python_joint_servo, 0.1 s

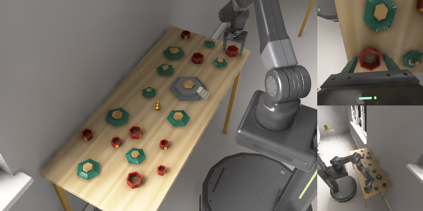R joints 49 65 75 0 40 -142, 376 -472 719, 0 0 -100, 100 5 0, 78. Torso joints 441. Base. Camera 59 966 1852, 31 -60 -74, -89 -47 0
arm.servo_j([0.863, 1.130, 1.309, -0.005, 0.701, -2.478])
arm.gripper.move(0.078)
torso.move(0.441)
base.move(0.000, 0.000, 0.000)

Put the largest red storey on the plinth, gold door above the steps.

arm.servo_j([0.865, 1.132, 1.304, -0.005, 0.706, -2.480])
arm.gripper.move(0.055)
